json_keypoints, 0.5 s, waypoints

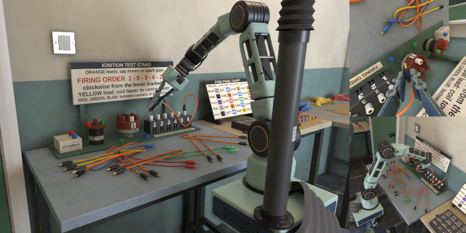R 601 47 158, 37 51 -78, 4 83 56, 13. Base. Camera -398 655 387, 79 -57 -23, -58 -81 2
{"arm": {"points": [557.1, -13.7, 251.4, 600.4, 33.4, 148.5, 601.7, 61.1, 167.1]}, "base": [0.0, 0.0, 0.000]}

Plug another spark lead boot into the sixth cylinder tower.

{"arm": {"points": [571.8, 7.8, 260.3, 650.9, 69.7, 193.8, 640.0, 85.8, 198.9]}}
